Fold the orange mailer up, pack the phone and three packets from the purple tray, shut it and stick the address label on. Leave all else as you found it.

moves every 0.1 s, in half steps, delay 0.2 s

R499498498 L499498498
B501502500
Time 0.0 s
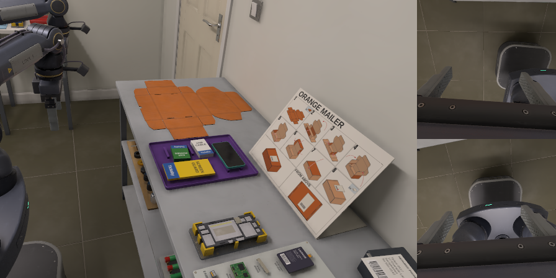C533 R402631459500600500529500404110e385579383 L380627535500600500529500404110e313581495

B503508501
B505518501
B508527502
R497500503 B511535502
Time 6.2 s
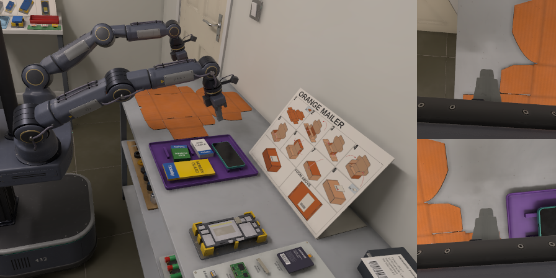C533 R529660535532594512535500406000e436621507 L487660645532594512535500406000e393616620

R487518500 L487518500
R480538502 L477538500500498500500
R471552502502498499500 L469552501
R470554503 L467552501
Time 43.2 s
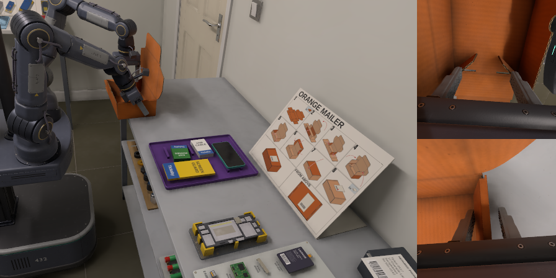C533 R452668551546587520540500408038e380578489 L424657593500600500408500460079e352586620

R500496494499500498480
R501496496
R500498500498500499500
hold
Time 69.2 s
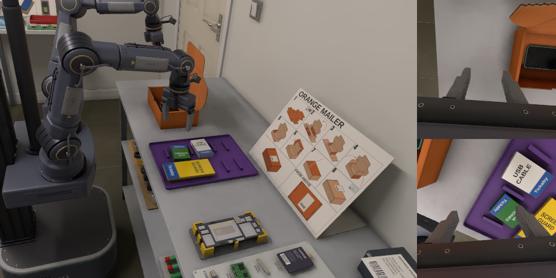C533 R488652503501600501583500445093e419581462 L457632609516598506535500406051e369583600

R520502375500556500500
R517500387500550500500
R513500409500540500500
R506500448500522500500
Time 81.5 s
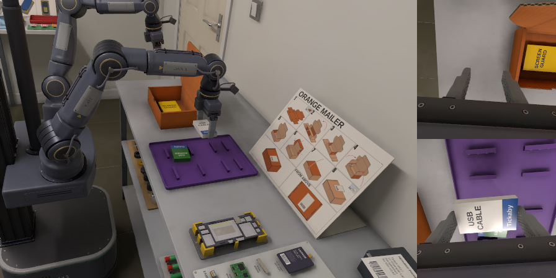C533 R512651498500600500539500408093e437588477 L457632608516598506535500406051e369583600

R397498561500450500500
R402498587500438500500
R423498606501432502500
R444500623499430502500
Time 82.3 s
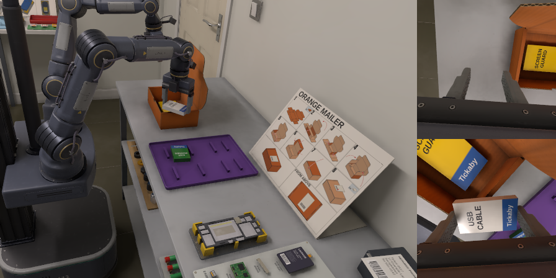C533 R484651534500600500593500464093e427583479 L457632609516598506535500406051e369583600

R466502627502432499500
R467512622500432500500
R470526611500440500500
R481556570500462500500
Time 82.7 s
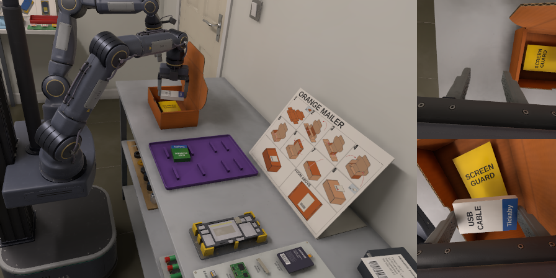C533 R478651561500600500599500513093e432588494 L457632609516598506535500406051e369583600

R493580527
R500574500502498499500
R501552496502500499511
R499526496
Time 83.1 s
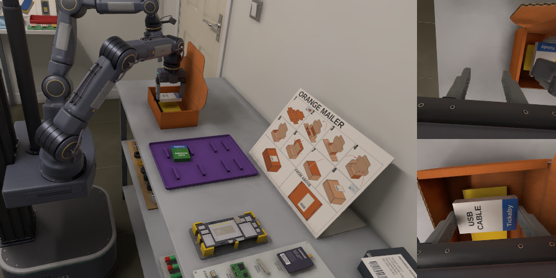C533 R475664573500600499593500536093e436594506 L457632609516598506535500406051e369583600

hold
hold
hold
hold
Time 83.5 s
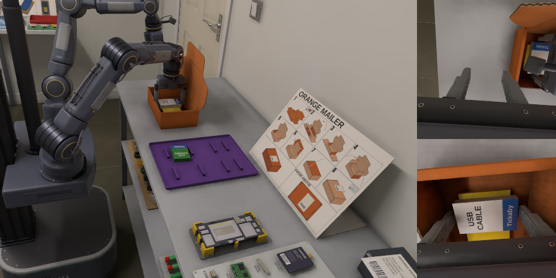C533 R475669573500600500593500536104e437595506 L457632609516598506535500406051e369583600

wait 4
R499472498
R501442496500502500500
R502414485502508499500
R506408465500518500500
R515434429500538500500e479470456
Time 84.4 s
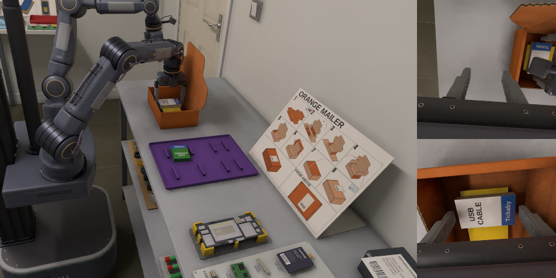C533 R475663573500600500593500535104e436594505 L457632609516598506535500406051e369583600

R523474400500558500500
R528498381500568500500
R529504377500570500497
R527504378500568500500
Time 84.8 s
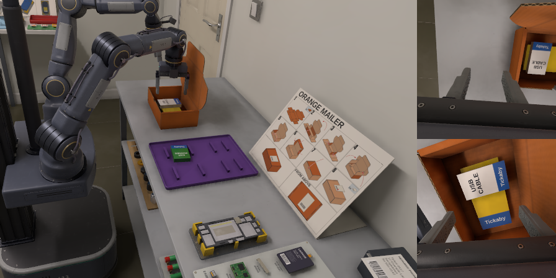C533 R478651560500600500599500511104e432588496 L457632609516598506535500406051e369583600

R525502378500568500500
R527502378500568500500
R527504380498568501500
R529504377498570501500
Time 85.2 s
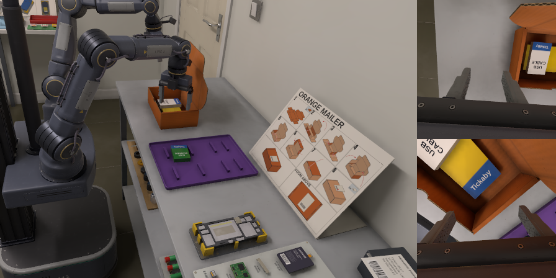C533 R482652538500600500595500468103e427583481 L457632609516598506535500406051e369583600

R527504380500568500500
R527502380500568500500
R525504380500568500497
R522502398498558501500
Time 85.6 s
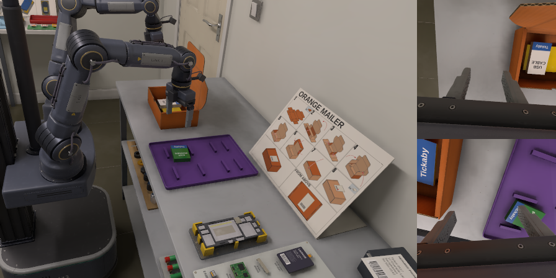C533 R488653511500600500564500423101e423581470 L457632609516598506535500406051e369583600

R516502420498544501500
R509500454499526498500
R503500482499510498500
hold
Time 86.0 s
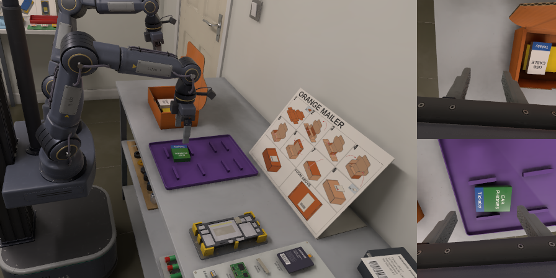C533 R493653489500600500527500404098e420581464 L457632608516598506535500406051e369583600

hold
R498498501
hold
hold
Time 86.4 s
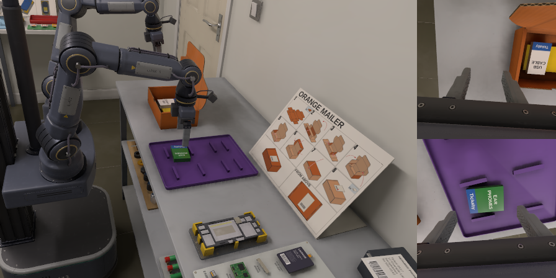C533 R493654487500600500523500403098e420581463 L457632608516598506535500406051e369583600

hold
hold
R498498501
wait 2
R502522501498498515500
R506546500498496530500
R508562500498496536500
R502564499498496530500
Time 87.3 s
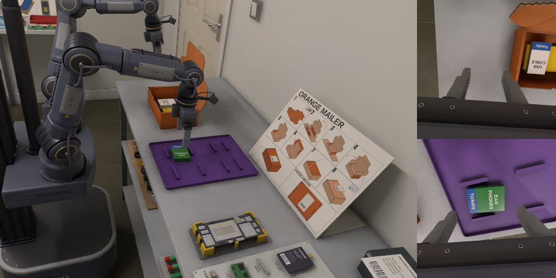C533 R494656488494600499524501403098e422582464 L457632608516598506535500406051e369583600

R496556499499498517500
R491542498
R491522498
hold
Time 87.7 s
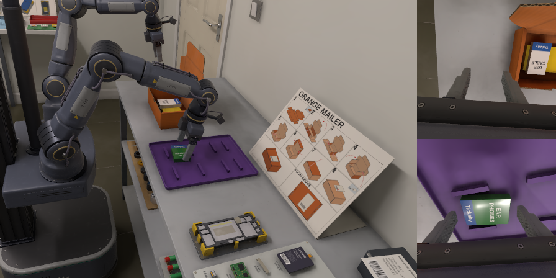C533 R494669487476597498526504403098e435587472 L457632608516598506535500406051e369583600

hold
R499498498500500500460
R499498498500500500460
R498498499500500500460
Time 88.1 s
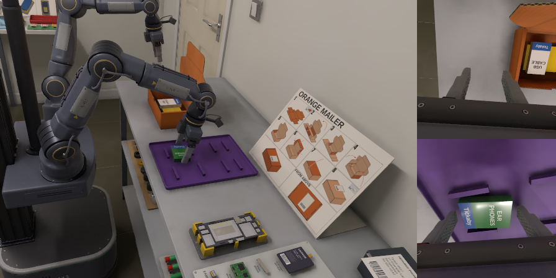C533 R494671487477597498526504403098e435587472 L457632608516598506535500406051e369583600

R498498501
hold
R500498500500500500460
R498498499500500500490
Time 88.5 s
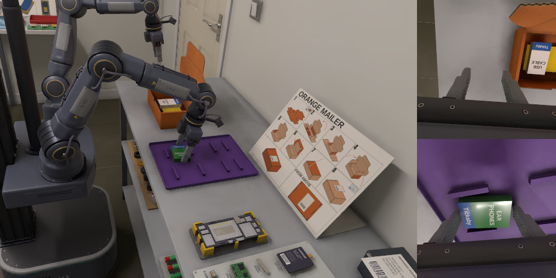C533 R494671487476597498526504403080e435587472 L457632608516598506535500406051e369583600

R498498499500500500490
R498496501499500498490
R500480500
R500458500500500494500
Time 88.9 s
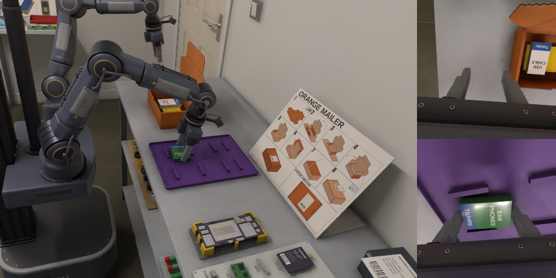C533 R494670487476597498526504403078e435587472 L457632608516598506535500406051e369583600

R499432498503500480500
R498416501504500470500
R498420499503500468500
R500440500503500476500
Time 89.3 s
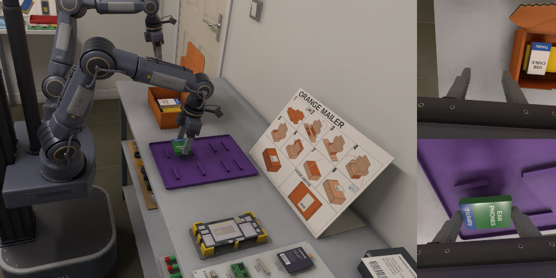C533 R494661487485599498526502403078e431585470 L457632608516598506535500406051e369583600

R500470500502500487500
hold
hold
hold
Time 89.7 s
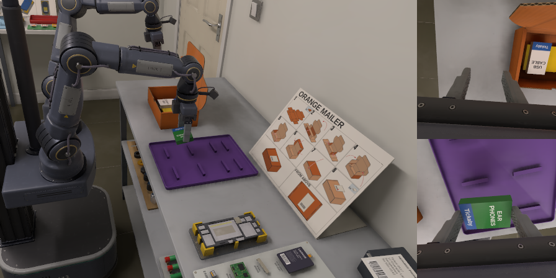C533 R494651487500600500526500403078e420581463 L457632608516598506535500406051e369583600

R491498526500480500500
R483498557500456500500
R475498586498434501500
R470498605500422500500
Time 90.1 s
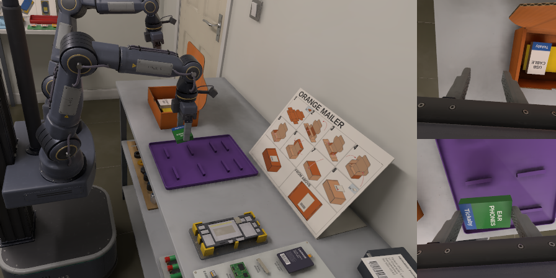C533 R493651491500600500535500406078e420581463 L457632608516598506535500406051e369583600

R469498613500416500500
R471498615502414499500e516504547
R474500612500416500500
R478500617500414500500
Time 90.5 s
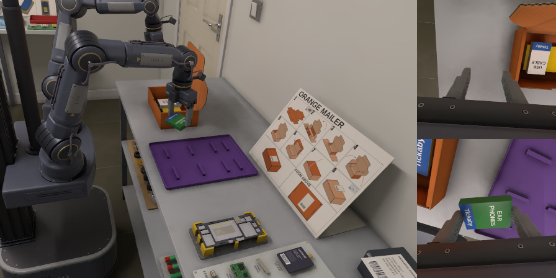C533 R489651509500600500574500433078e423582468 L457632608516598506535500406051e369583600

R481498614500416500500
R482500618502416501500
R484514609502420501500
R486532596502430499500
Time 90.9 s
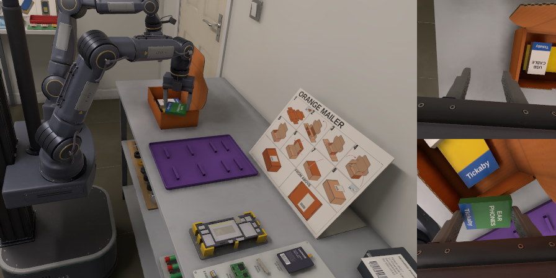C533 R484651536500600499600500495078e428584480 L457632609516598506535500406051e369583600

R490560559502456499500
R497576524
R500572500
R499550496502500499511
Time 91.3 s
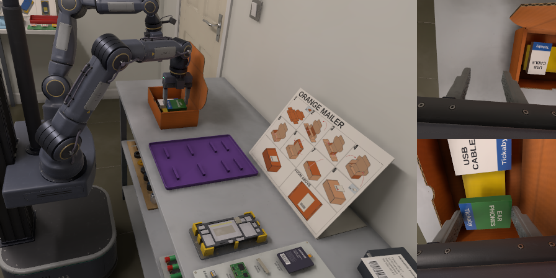C533 R482659553500600499593501536078e434589492 L457632609516598506535500406051e369583600

R499526496
hold
hold
hold
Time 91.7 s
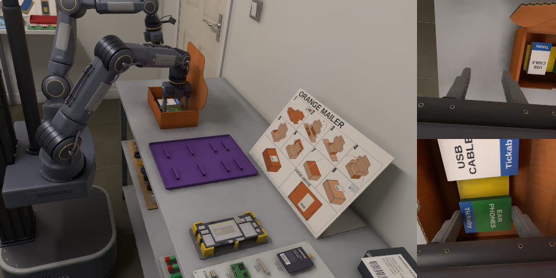C533 R482667553500600500593500536078e436590493 L456632609516598506535500406051e369583600

hold
hold
hold
hold
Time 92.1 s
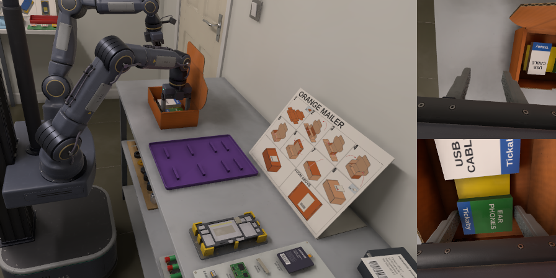C533 R483669553500600500593500536089e436590492 L457632609516598506535500406051e369583600

R498474499 L511496501498520492500
R499444498 L524494503494542485497
R503412495 L531490506492556479500
R508398485502500501487 L533490505491562478500
R520402461507500504500 L535490504491564478500
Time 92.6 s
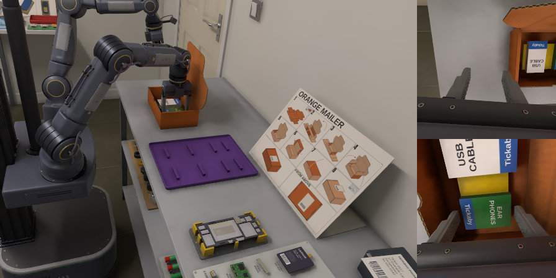C533 R483665552500600500593500536089e435589492 L458632609520598503527498404051e369583601

R533416436512502505474 L534490503489566478497
R545428418516502506500 L534488503489566476500
R546432414519500507485 L532488503491566476500
R546436414517500508500 L530488504491566476500
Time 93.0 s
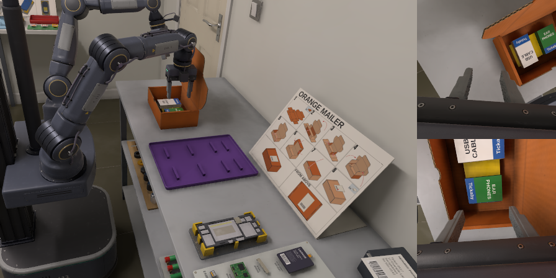C533 R485646548498600504593500536072e434587485 L465630610532594485483490402045e371585605

R549438417517500508490 L530490502491566478497
R559448431519500507500 L528490504491564478500
R570462446521500508500 L528490504491564476500
R569486480519500509500 L524490503489560478500
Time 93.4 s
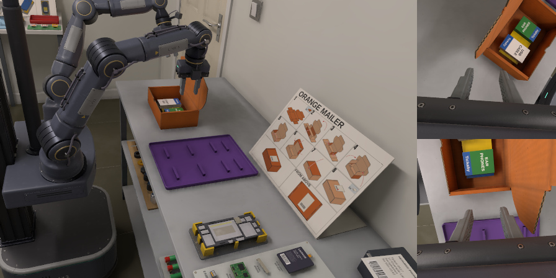C533 R496631528493598518594500535040e436587475 L473627611533585460434491426042e379591612

R556506507514500506500 L520492503491552484500
R534510515 L511494501495532489500
hold
R496498501502500499500
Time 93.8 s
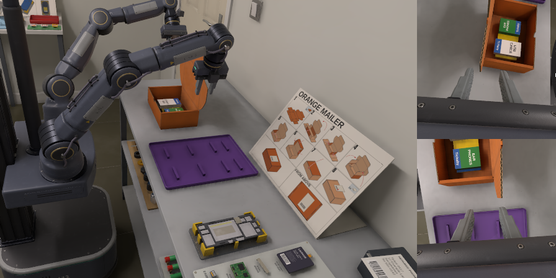C533 R509627522488594531594501535040e447595477 L478626612524577442408498460042e394603618

L497498497500500500500
hold
hold
hold
